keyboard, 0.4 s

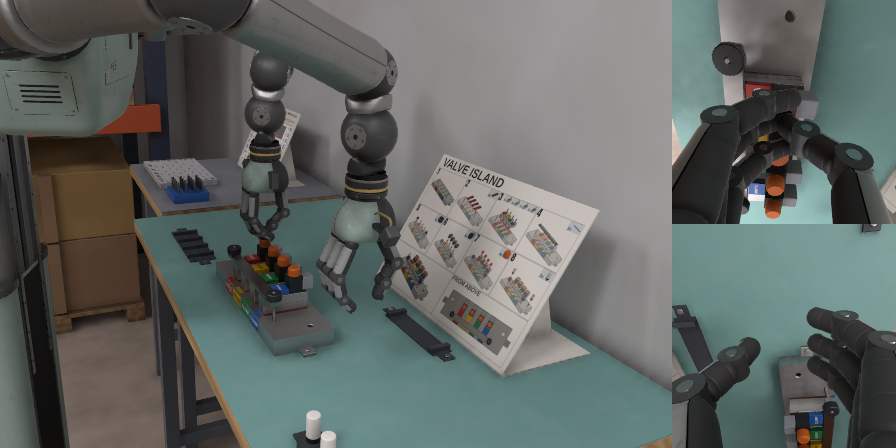R 50 379 812, 0 100 0, -91 0 -42, 39, tips 0 -29 145, 23 27 147, 0 27 147, -23 27 147. L -126 409 1147, 0 100 0, 89 0 45, 0, tips 0 3 142, 23 3 142, 0 -9 145, -23 3 142. Base. Camera 534, 1 32 95, 100 -4 0

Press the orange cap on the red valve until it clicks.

L> a1 r11 z31 thumb 0 22 5 index 0 -16 2 middle 0 -16 1 ring 0 -16 2
